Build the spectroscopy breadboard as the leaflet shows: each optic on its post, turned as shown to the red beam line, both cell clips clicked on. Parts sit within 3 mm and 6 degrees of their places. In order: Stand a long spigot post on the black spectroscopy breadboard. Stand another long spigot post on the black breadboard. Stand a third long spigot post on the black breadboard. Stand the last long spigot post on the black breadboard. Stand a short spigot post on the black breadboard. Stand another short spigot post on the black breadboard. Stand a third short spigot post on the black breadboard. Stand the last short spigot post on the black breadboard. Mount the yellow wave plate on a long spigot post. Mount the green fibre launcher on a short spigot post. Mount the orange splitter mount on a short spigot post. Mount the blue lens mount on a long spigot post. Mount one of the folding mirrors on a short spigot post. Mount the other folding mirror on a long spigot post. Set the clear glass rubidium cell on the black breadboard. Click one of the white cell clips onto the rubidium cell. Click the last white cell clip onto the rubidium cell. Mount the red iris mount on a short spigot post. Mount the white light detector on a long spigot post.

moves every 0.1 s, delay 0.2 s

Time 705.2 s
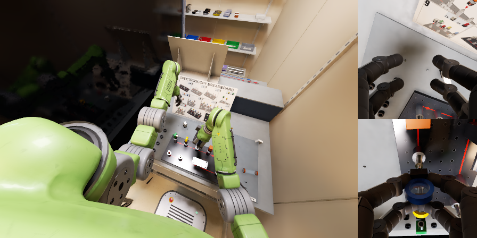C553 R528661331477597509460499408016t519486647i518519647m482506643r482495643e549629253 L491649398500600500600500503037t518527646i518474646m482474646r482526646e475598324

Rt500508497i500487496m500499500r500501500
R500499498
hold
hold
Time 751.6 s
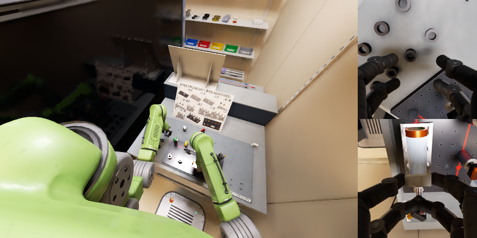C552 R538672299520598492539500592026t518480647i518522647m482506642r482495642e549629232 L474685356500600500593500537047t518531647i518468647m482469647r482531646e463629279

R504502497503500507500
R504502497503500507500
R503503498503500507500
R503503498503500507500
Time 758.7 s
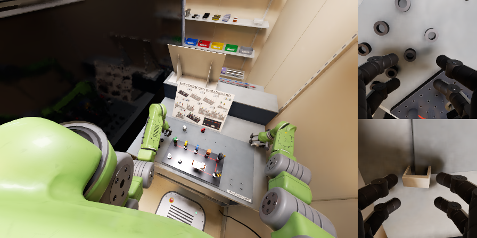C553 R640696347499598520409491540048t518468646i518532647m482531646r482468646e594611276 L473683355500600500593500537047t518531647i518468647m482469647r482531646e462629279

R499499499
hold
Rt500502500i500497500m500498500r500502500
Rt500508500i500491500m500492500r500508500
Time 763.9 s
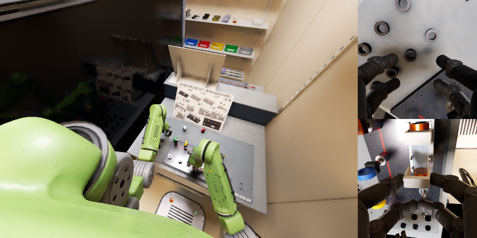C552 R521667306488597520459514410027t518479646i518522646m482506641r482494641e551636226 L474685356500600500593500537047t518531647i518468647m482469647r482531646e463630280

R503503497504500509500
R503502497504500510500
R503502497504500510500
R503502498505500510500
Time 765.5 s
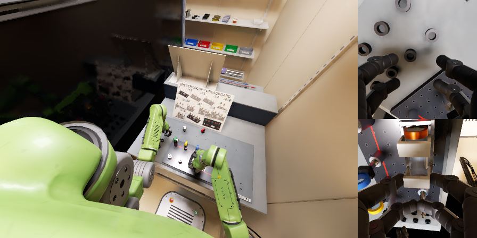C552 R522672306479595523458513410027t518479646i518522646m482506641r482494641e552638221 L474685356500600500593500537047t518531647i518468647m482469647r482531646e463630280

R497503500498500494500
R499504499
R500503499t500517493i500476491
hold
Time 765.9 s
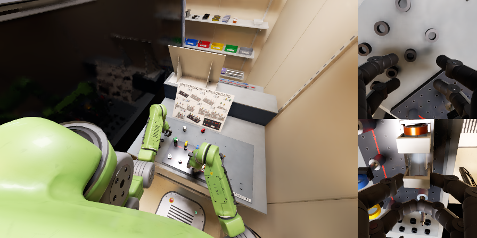C552 R521674306487597520459513410027t518479646i518522646m482506641r482494641e551638224 L474685356500600500593500537047t518531647i518468647m482469647r482531646e463630280

hold
Rt500513495i500482494m500495498r500505498
Rt500504499i500494499m500498500r500502500
Rt500499500i500501500m500501500r500499500
Rt500499500i500501500m500501500r500499500
Rt500499500i500502500m500502500r500498500
Rt500498500i500502500m500502500r500498500
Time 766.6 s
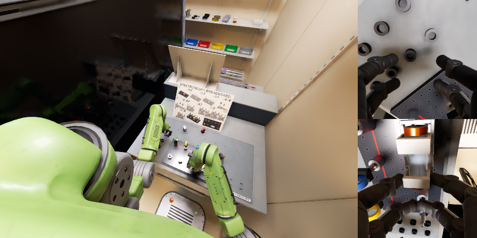C552 R521674306487597520459513410030t519477647i518523647m482507642r482493642e551638224 L474685356500600500593500537047t518531647i518468647m482469647r482531646e463630280

Rt500495500i500506500m500509501r500491501 L500499499
Rt500490500i500509500m500518503r500482503
Rt500494500i500506500m500519504r500482504
Rm500514503r500486503
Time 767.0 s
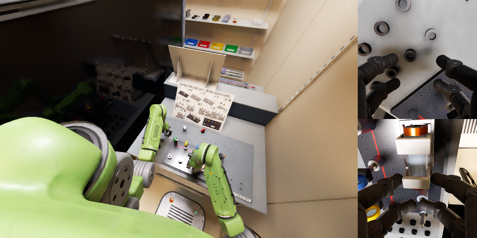C552 R521674306487597520459513410038t519473647i518527647m482512642r482487642e551638224 L474685356500600500593500537047t518531647i518468647m482469647r482531646e463630280

Rm500508502r500492502
Rm500504501
hold
Rm500502500r500499500
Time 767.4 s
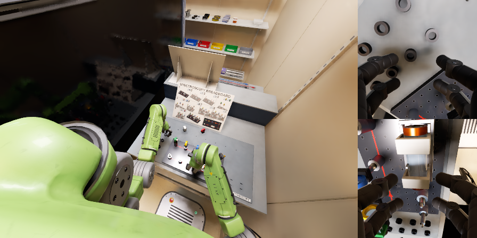C552 R521674306487597520459513410047t519468647i518531647m482529646r482470646e551638224 L474685356500600500593500537047t518531647i518468647m482469647r482531646e463630280

Rr500499500 L501498499
R500498499m500501500 L507492500
R500495499 L516484502
R500485499 L532473505
R502477499 L546465507
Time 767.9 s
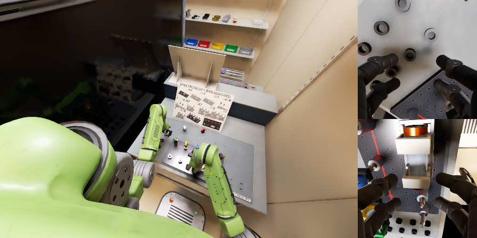C552 R521674306487597520459513410047t519468647i518531647m482531646r482469647e552638224 L476683356500600500593500537047t518531647i518468647m482469647r482531646e464629281

R508480499499500499500 L557470509
R517489500498500499500 L562481510
R533496502497500498500 L565492510
R548499504496500497500 L565497510
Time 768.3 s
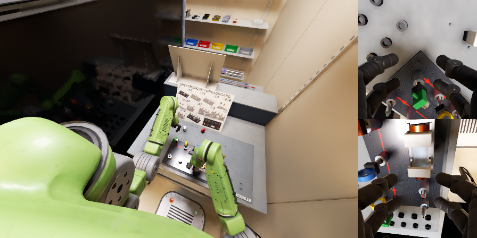C552 R523666306487597520459513410047t519468647i518531647m482531646r482469647e551635226 L495671360500600500593500537047t518531647i518468647m482469647r482531646e472623290

R560501504495501496500 L565499510
R565501504494501496500 L565500510
R567500504494501496500 L563506510500501499500
R568500505494500495500 L560514510
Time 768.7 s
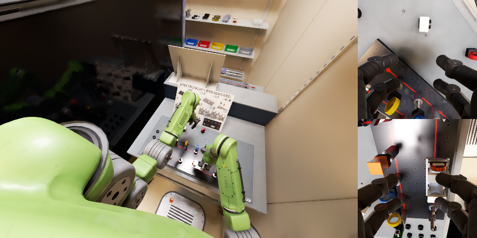C552 R544666308491599514459509409047t519468647i518531647m482531646r482469647e551632228 L522670364499600500593501537047t518531647i518468647m482469647r482531646e485619301

R567502505494500495500 L551527508
R564505505494500495500e513483523 L538536506e515499508
R555515504495501495500 L521533503e514501508
R542525502496501496500 L509523501e506500504
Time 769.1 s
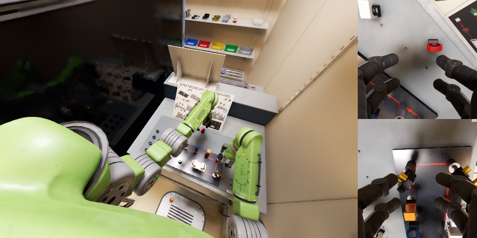C553 R572667310495600505459502409047t519468647i518531647m482531646r482469647e555626237 L545678368498600499593502536047t518531647i518468647m482468647r482531646e499615309

R524526500498500497500 L501511500
R510519500
R502511500 L498500499501500499500
L498500499
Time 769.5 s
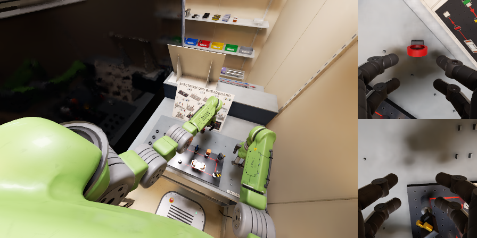C553 R587675310499600499459499409047t519468647i518531647m482531646r482469647e558627240 L550685368499600499593501536047t518531647i518468647m482468647r482531646e500614310

hold
hold
R499500499
hold
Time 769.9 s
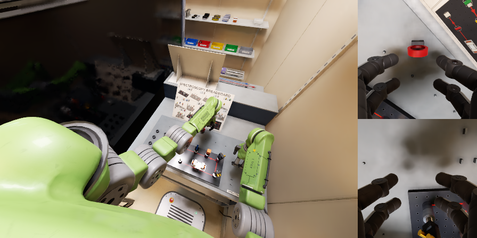C553 R588677311500600500459500409047t519468647i518531647m482531646r482469647e558628241 L550685369500600500593500536047t518531647i518468647m482468647r482531646e500614310

L499501499500499500500
L499504499500497500500
L500510499500496500500
L499518499
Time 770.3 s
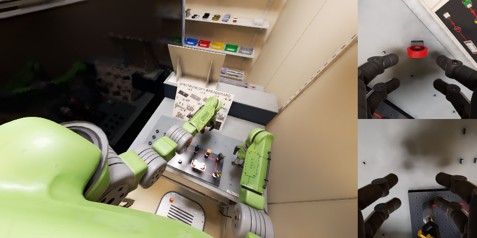C553 R588678311500600500459500409047t519468647i518531647m482531646r482469647e558628240 L550686369500600500593500537047t518531647i518468647m482468647r482531646e500614310

L499523500
L499525499
L499520499
L499513499
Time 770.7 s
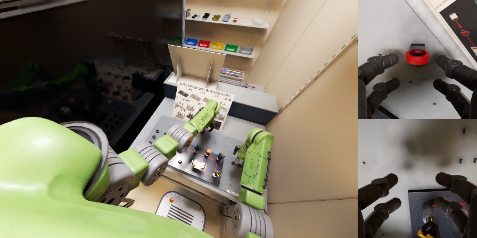C553 R588678311500600500459500409047t519468647i518531647m482531646r482469647e558628240 L550694369499600499592501540047t518531647i518468647m482468647r482531646e502615312

L499506499
L499502499
hold
hold
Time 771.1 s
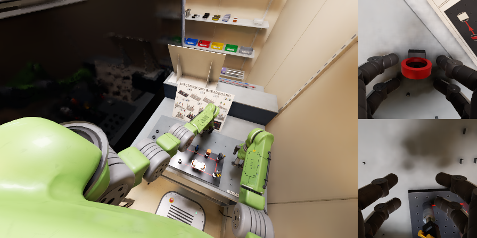C553 R588678310500600500459500409047t519468647i518531647m482531646r482469647e558628240 L550699369500600500592500540047t518531647i518468647m482468647r482531646e502615312

hold
hold
Li500501500
L498499499
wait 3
Lt500494500i500506500m500506500r500495501
Lt500489500i500512500m500511500r500490501
Lt500488500i500513500m500512500r500488500
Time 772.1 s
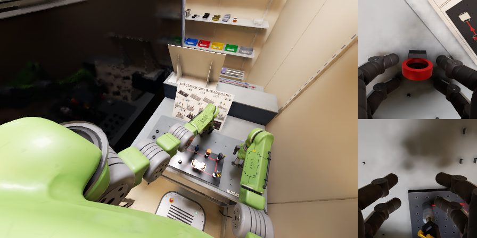C553 R588678311500600500459500409047t519468647i518531647m482531646r482469647e558628240 L550699369500600500592500540046t518531647i518469647m482469647r482531646e502615312

Lt500488500i500513500m500512500r500487500
Lt501494500i500505500m500506500r500493500
Lt501495498i500508497m500507497r500493497
Lt500490495i500517493m500513494r500487494
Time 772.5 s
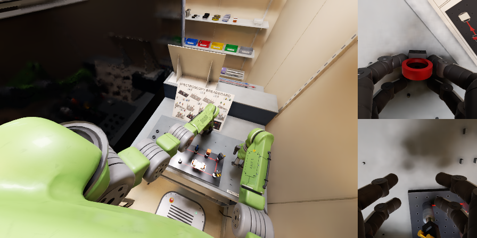C553 R588678311500600500459500409047t519468647i518531647m482531646r482469647e558628240 L550699369500600500592500540021t518518647i518481647m482482647r482518647e502615312

Lt500485493i500524489m500519491r500481491
hold
Lt500488496i500517494m500504499r500496499
Lt500492498i500511497m500498502r500502502
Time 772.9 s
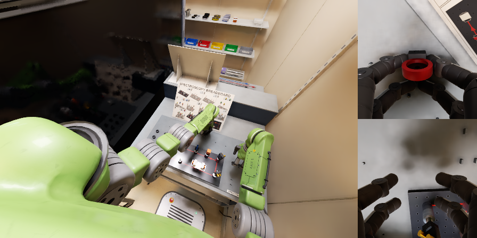C553 R588678311500600500459500409047t519468647i518531647m482531646r482469647e558628240 L550699369500600500592500540018t519517646i518483646m482494642r482506642e502615312

Lr500502501
Lr500501500
R500496502 L499495498
R503490508 L499487498
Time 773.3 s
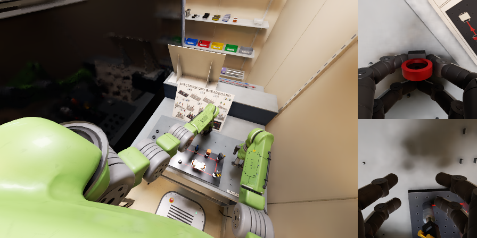C553 R588678311500600500459500409047t519468647i518531647m482531646r482469647e558628240 L550699369500600500592500540019t519517647i518482647m482492643r482508643e502615312

R506479514 L499474499
R508468517 L499460499i501513495m500501499r500498499
R506466515 L499458499t500490496i501516494m500504498r500496499
R503474507 L499467499t500488495i501518493m500506497r500494498
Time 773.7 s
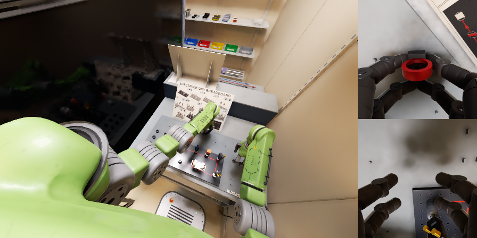C553 R590672315500600500459500409047t519468647i518531647m482531646r482469647e560624246 L550692369500600500592500540019t519517647i518482647m482492643r482508643e500615310

R500485501 L499481499t500486494i501520492m500507497r500493497
R499493499 L499491499t500485494i501522491m500509496r500491496
L499497499500500500500t500490496i501515494m500502499r500498499
Lt500493497i501512496m500499501r500502501
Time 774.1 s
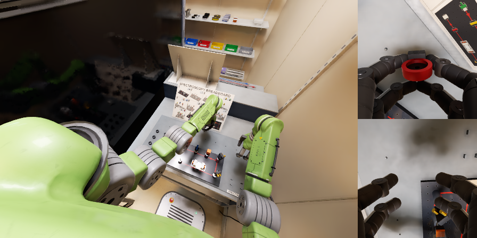C553 R591662318500600500459500409047t519468647i518531647m482531646r482469647e562620249 L550681369500600500592500540018t519516647i518482647m482494643r482506642e500614309

Li501512496
Li501512496
Li502511496
R498499499 Li502511496
Li502511496
Li502511496
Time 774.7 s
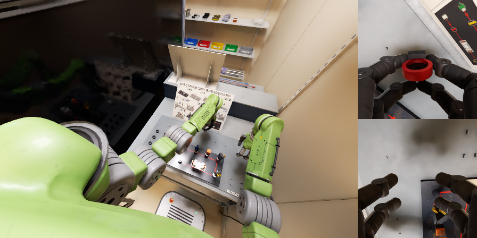C553 R591662318500600500459500409047t519468647i518531647m482531646r482469647e562620249 L550680369500600500592500540019t519517647i518482647m482492644r482508643e500614309

Li502511496
Li502511496
Li502511496 B500501500
Li502511496 B500508500
Lt499492497i502511496 B500521500
Li502511496 B500536500
Li502511496 B500547501
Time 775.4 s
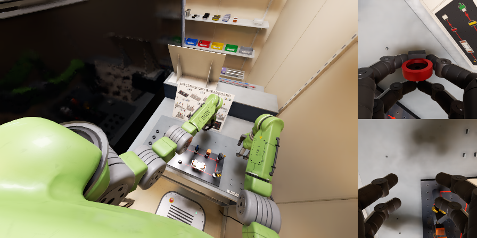C552 R590663318499600500459500409047t519468647i518531647m482531646r482469647e558620250 L549680369500600500592500540019t519517647i518482647m482492644r482508643e497614311

Li502511496 B500553501
Li502511496 B500553501
Li502511496 B500548501
Li502511496 B500536501
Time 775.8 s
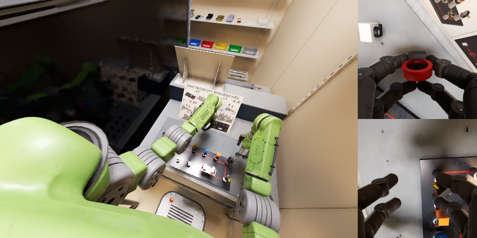C553 R590662318500600500459500409047t519468647i518531647m482531646r482469647e559620250 L549681369500600500592500540019t518517647i518482647m482492644r482508643e497614310

Li502511496 B500521500
Li502511496
R506501496 Li502511496
Li502511496
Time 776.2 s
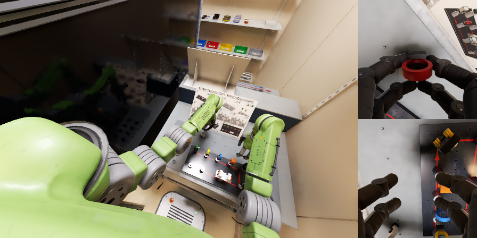C553 R593662317500600500459500409047t519468647i518531647m482531646r482469647e565620247 L552680368501600500592499540019t518517647i518482647m482492644r482508643e503613308

Li502511496
Li502511496
Li502511496
Li502511496
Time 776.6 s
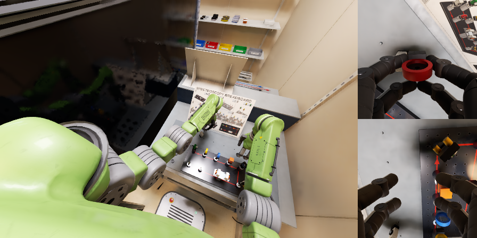C552 R590663318499600500459500409047t519468647i518531647m482531646r482469647e560620250 L549680369500600500592500540019t518517647i518482647m482492644r482508643e498614310

Li502511496
Li502511496
Li502511496
L500499498i502511496
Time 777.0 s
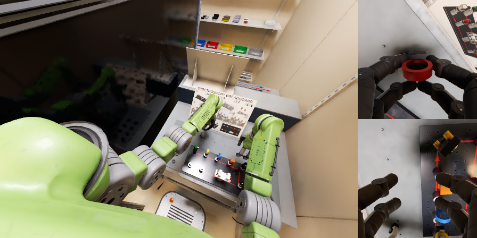C553 R591662318500600500459500409047t519468647i518531647m482531646r482469647e562620249 L550680369500600500592500540019t518517647i518482647m482492644r482508643e501614309

L498496493500498500500i502511496
L496492486500496500500i502511496
L494484472500493500500i502511496
L493478458500489500500t500490496i502514495m500502498r500497498
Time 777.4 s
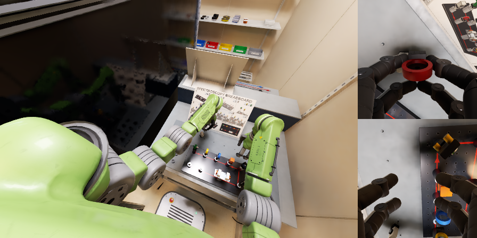C553 R591663318500600500459500409047t519468647i518531647m482531646r482469647e561620249 L549680367500600500591500542019t518517647i518482647m482492644r482508643e498615307

L492475446500486500500t500488496i502516494m500505498r500495498
L492476439499484500500t500487495i502518493m500506497r500493497
L491483437499483501500t500486494i502521491m500508496r500492496
L491490437499483501500t500484493i502523490m500510495r500490495
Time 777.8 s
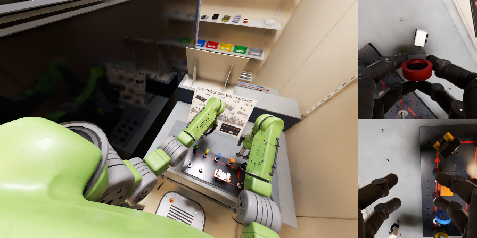C553 R591662318500600500459500409047t519468647i518531647m482531646r482469647e562620249 L547671349501600501583498556018t518517646i518482647m482493643r482506643e491621292

L491496438498483501500i502524489m500511495r500490495
L491499439498483501500i502524489m500510495
L490502439498484501500i502524489
L491504441499484501500i502524490e477506473
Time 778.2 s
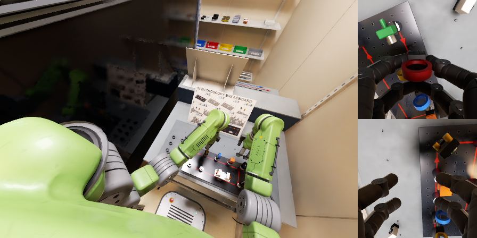C552 R591662318500600500459500409047t519468647i518531647m482531646r482469647e562620250 L543667324501600501567499575017t518516646i518483646m482494642r482506642e482626277

L492513451499486501500i502523490e479508479
Re500500501 L494522462499490500500i502523490e483512486
L496525477499494500500t501486494i502520492m500507497r500493497
L498519490t501491497i502513496m500501500r500499500
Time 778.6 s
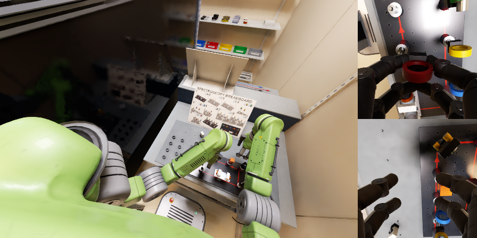C552 R591662318500600500459500409047t519468647i518531647m482531646r482469647e562620250 L540670302500600501550499587017t518516646i518483646m482494642r482506642e473630268

L499511497499499500500t500492498i502511497m500498501r500501501
Lt500493497i502511496
Li502511496
Li502511496
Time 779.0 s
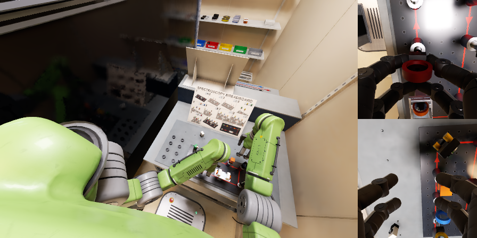C552 R591662318500600500459500409047t519468647i518531647m482531646r482469647e562619250 L540677298500600500546500589018t518516647i518483647m482493643r482507643e471633267

Li502511496
L498501500499496500500i502511496
L498503502499492500500i502511496
L498504502499492500500i502511496
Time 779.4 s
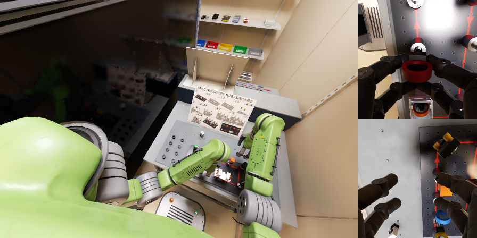C552 R591662318500600500459500409047t519468647i518531647m482531646r482469647e562619250 L539677298500600500546500589018t518517646i518483647m482492643r482507643e471633267

L498504501i502511496
L499504500i502511496
L499504499i502511496
L499504499i502511496
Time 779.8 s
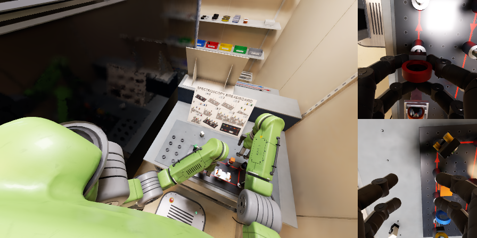C552 R591662318500600500459500409047t519468647i518531647m482531646r482469647e562619250 L539678299500600499538501593018t518517646i518483647m482492643r482507643e471634267

L499503499i502511496
L500502499i502511496
Li502511496
Li502511496
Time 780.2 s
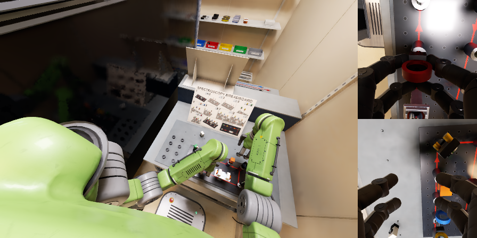C552 R591662318500600500459500409047t519468647i518531647m482531646r482469647e562619250 L539680299500600499538501593018t518517646i518483647m482492643r482507643e471634267

Li502511496
Lt500493498i502511496
Lt500497499i501505498
Lt500500499i500499500
Lt500501500m500499500r500501500
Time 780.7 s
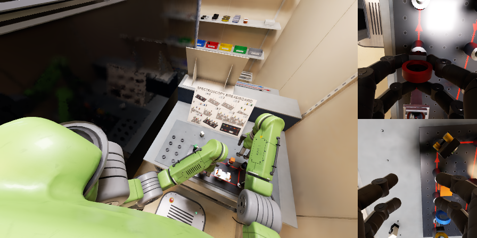C552 R591662318500600500459500409047t519468647i518531647m482531646r482469647e562619250 L539680298500600499538501593018t518517646i518483647m482492643r482507643e471634267

Lt500501500i500498500m500498500r500502500
Lt500502500i500498500m500497500r500503500
Lt500503500i500497500m500496500r500504500
Lt500509500i500492500m500487502r500514502
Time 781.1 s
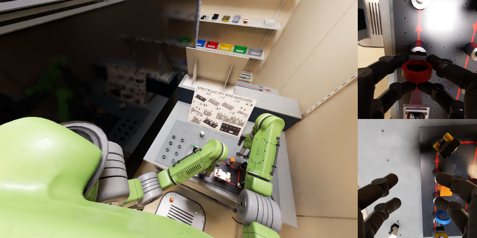C552 R591662318500600500459500409047t519468647i518531647m482531646r482469647e562619250 L539680298500600499538501593022t518519646i518481647m482491643r482508643e471634267

Lt500512501i500489500m500481503r500519503
Lt500509500r500517502
Lm500489501r500511501
hold
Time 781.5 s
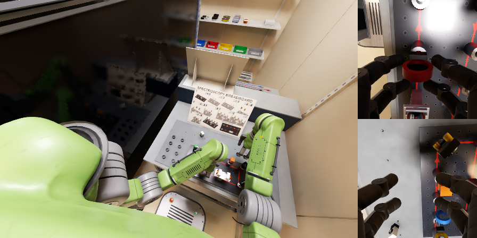C552 R591662318500600500459500409047t519468647i518531647m482531646r482469647e562619250 L539680298500600499538501593041t518529647i518472647m482476646r482523646e471634267

hold
hold
L499499500
hold
Lr500501500
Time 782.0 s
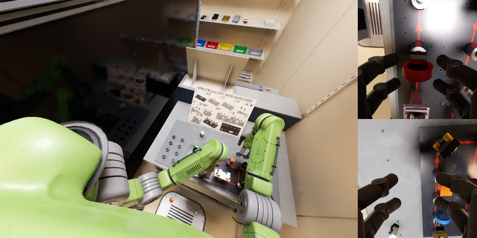C552 R591662318500600500459500409047t519468647i518531647m482531646r482469647e562619250 L539680299500600499538501593047t518531646i518469647m482469646r482530646e471634267

L499493499
L499483499
L499474499
L499468499
L500473504500499500500e506483503
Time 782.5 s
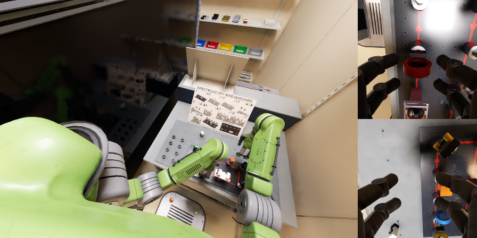C552 R591662318500600500459500409047t519468647i518531647m482531646r482469647e562619250 L539676299500600499538501593047t518531646i518469647m482469646r482531646e471632267

L501484511500496500500e508487505
L504494525500491500500e513493510
L507499541500487500500e521496518
L509499555501482500500
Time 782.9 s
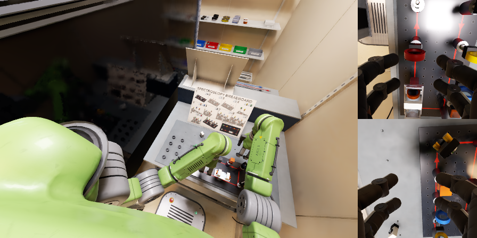C552 R591663318500600500459500409047t519468647i518531647m482531646r482469647e562620250 L540668302501600499534501594047t518531646i518469647m482469646r482531646e475628270

L509499563501479500500
L510499567501478500500
L510499568501478500500
L509504568501478500500
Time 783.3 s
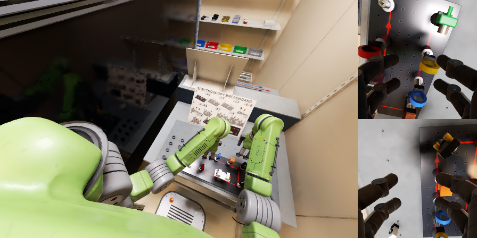C552 R591663318500600500459500409047t519468647i518531647m482531646r482469647e562619249 L543668325500600499508501600047t518531646i518469647m482469646r482531646e486625283

L508511567502478500500
L507523558502480500500
L505534546502484499500
L503536530502490499500
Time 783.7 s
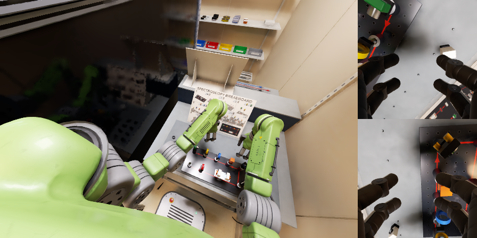C553 R591663318500600500459500409047t519468647i518531647m482531646r482469647e562619249 L547671354499600498477501597047t518531646i518469647m482469646r482531646e496621301

L501527514502495498500
L500515503
hold
L500500499
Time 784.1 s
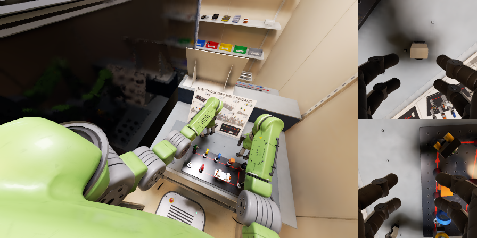C553 R591663318500600500459500409047t519468647i518531647m482531646r482469647e561619248 L549684364499600498465501594047t518531646i518469647m482469646r482531646e498620306

hold
Li500501499
L499502499t500499500i500503499m500502500r500498500
L499505500t500493499i500511498m500509499r500491499
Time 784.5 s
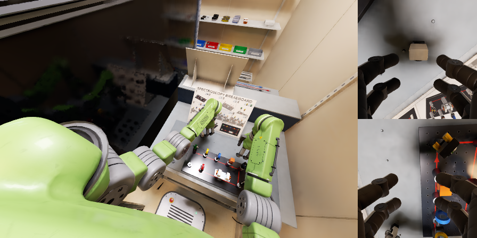C552 R591663318500600500459500409047t519468647i518531647m482531646r482469647e562619249 L549685365500600500465500594047t518531646i518469647m482469646r482531646e498621306

L499510499t500498500i500503500m500503500r500498500
L499514499t500493498i500509498m500510498r500490498
L499515499501500500500t500502501i500495501m500497501r500503501
L499512499m500496501
